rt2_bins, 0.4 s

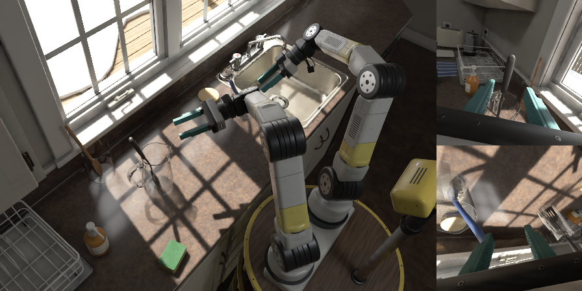R 527 -291 278, 38 56 -73, -65 73 22, 55. L 593 113 314, 49 84 -22, 86 -50 0, 54. Camera 24 726 1294, 34 -51 -79, -78 -62 7

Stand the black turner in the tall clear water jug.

0 128 128 128 128 128 128 127 124 121 132 128 128 128 130
